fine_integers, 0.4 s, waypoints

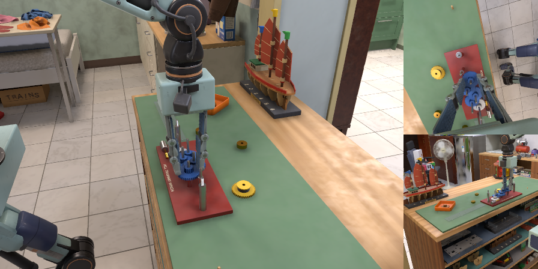R 483 -153 83, -1 0 -100, -100 -1 1, 34. Base. Camera 378 -682 465, 21 83 -51, 97 -26 -2
48304,-15298,8274,22223,-22103,-27,3442,0,0,0

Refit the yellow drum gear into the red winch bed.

50217,-15910,12284,22237,-22137,35,3441,-16,1,1
